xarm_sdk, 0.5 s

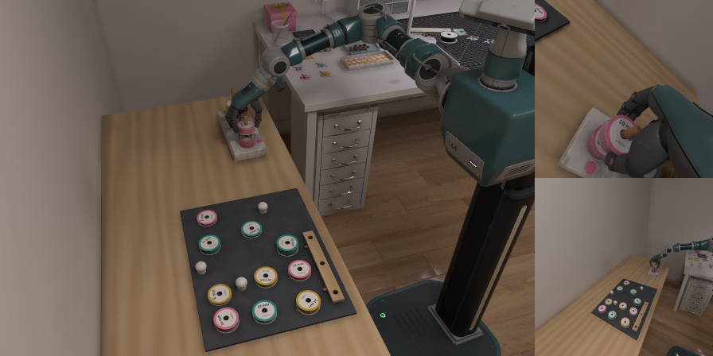R 478 -517 104, 1 1 -100, 100 -7 1, 49, tips 15 13 124, 24 77 125, 6 78 125, -10 43 56, -22 41 51. Base. Camera 825 700 948, -25 -72 -64, -94 34 -3
arm.set_servo_cartesian([477.8, -516.9, 104.4, 179.7, -0.3, 86.3])
arm.set_gripper_position(433)
arm.move_thumb(15.3, 13.4, 124.4)
arm.move_index(23.7, 76.8, 125.4)
arm.move_middle(6.4, 77.9, 125.1)
arm.move_ring(-9.8, 42.6, 56.0)
arm.move_little(-21.9, 41.5, 51.3)
base.move(0.0, 0.0, 0.0)

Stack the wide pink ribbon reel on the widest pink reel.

arm.set_servo_cartesian([477.0, -517.2, 78.8, 179.6, -0.2, 86.2])
arm.set_gripper_position(305)
arm.move_thumb(16.2, 28.7, 122.3)
arm.move_index(22.8, 68.6, 124.3)
arm.move_middle(6.3, 69.8, 123.3)
arm.move_ring(-9.9, 42.7, 55.7)
arm.move_little(-21.3, 40.6, 52.1)
base.move(0.0, -0.2, 0.0)
